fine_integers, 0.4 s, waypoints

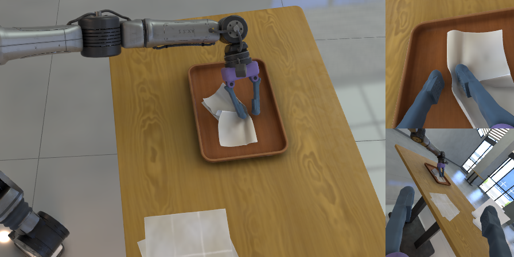R 440 -141 1023, 4 100 -7, 92 -1 40, 100. L 513 682 781, 60 -44 -67, -59 -81 0, 20. Camera 787 62 1769, -31 42 -85, 81 59 0
43986,-14052,102294,-10588,-15586,-14907,10000,51256,68183,78131,25252,-8230,11236,1979

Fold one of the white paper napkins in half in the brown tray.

43982,-14053,102294,-10587,-15588,-14907,10000,50751,67516,82532,25183,-8279,11286,2279
